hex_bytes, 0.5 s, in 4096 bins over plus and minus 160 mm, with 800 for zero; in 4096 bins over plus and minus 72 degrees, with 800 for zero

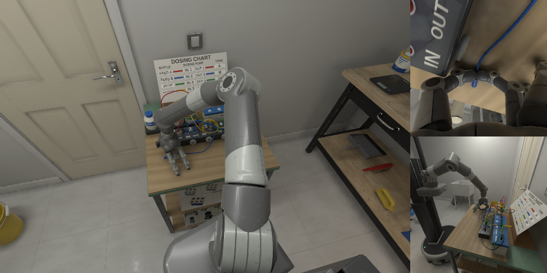R -185 887 601, -5 100 -5, 62 0 -79, 0, tips 0 -17 158, 30 119 161, 0 5 160, -30 115 165. Base. Head -28 50. Camera 1665, 0 77 64, 100 0 0

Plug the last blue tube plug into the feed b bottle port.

7F4806763800800800FFD80082A7F08007C482B8007CC7DD8007E380D800800800800800
